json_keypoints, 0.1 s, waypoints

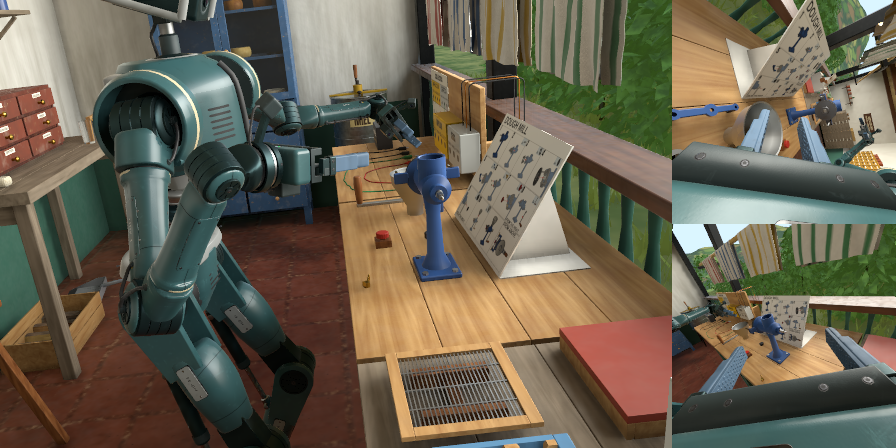R 380 -323 356, 60 79 -14, 80 -60 1, 110. L 484 506 201, 52 -79 -34, -36 -56 75, 40. Base. Camera 522 -1209 560, -16 93 -33, 99 13 -11
{"right": {"points": [308.3, -418.2, 373.5, 328.0, -284.3, 356.1, 431.8, -362.5, 356.8]}, "left": {"points": [421.7, 600.3, 242.1, 473.2, 489.2, 224.0, 494.6, 522.8, 178.9]}, "base": [0.0, 0.0, 0.000]}

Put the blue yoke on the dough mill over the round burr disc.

{"right": {"points": [307.9, -419.0, 373.3, 327.6, -285.2, 355.3, 431.4, -363.4, 356.1]}, "left": {"points": [421.7, 600.4, 241.6, 472.9, 489.1, 224.3, 494.6, 522.4, 179.0]}, "base": [37.5, 63.1, 0.033]}
